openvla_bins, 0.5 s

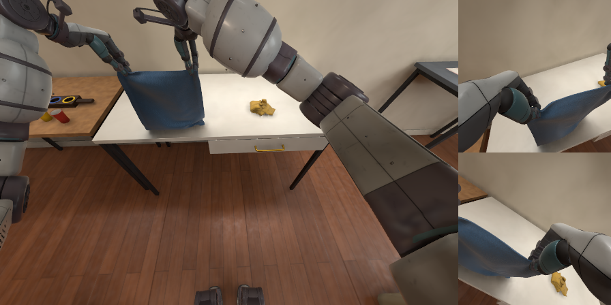R -146 -317 594, -1 57 82, -6 -82 57, 0, tips 21 52 154, 31 65 156, 5 62 153. L -394 -310 585, 34 52 78, 5 82 -57, 0, tips 22 -50 154, 31 -66 155, 8 -63 155. Base. Camera 748, 0 -61 -80

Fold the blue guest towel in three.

129 181 136 136 127 129 0 128 128 128 128 128 128 128 128 128 130 182 136 137 127 129 0 128 128 128 128 128 128 128 128 128 128 128 128
